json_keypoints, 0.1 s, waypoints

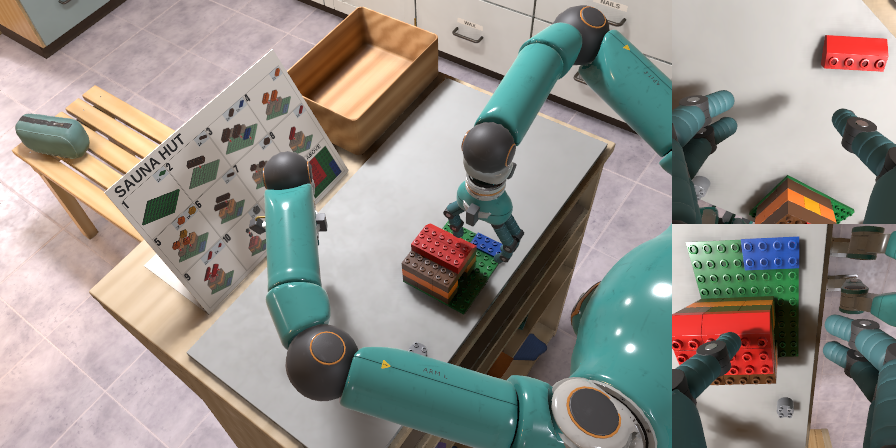R 368 -8 984, 1 -1 -100, -100 -6 -1, 65, tips 0 -43 146, 12 39 147, -12 39 147. L 593 180 960, 0 1 -100, 58 -82 -1, 75, tips 0 47 146, 12 -46 146, -12 -45 146. Base. Camera 46 583 1951, 45 -40 -80, -77 -63 -13
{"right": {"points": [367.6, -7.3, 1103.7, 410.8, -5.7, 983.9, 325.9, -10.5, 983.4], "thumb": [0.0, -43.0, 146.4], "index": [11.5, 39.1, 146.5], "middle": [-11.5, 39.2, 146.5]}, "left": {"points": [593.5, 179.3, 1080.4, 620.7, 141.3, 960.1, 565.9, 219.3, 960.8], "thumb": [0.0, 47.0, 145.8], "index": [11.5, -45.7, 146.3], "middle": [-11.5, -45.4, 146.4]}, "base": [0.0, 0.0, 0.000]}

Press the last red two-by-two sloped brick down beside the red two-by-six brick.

{"right": {"points": [385.3, -31.6, 1103.7, 421.3, -24.9, 984.3, 353.2, -37.8, 983.1], "thumb": [0.0, -32.0, 145.4], "index": [11.5, 34.1, 146.5], "middle": [-11.5, 34.2, 146.5]}, "left": {"points": [594.8, 178.7, 1079.0, 622.0, 140.7, 958.6, 567.0, 218.9, 959.4], "thumb": [0.0, 47.0, 145.9], "index": [11.5, -45.8, 146.1], "middle": [-11.5, -45.8, 146.4]}, "base": [-0.1, -0.1, 0.000]}
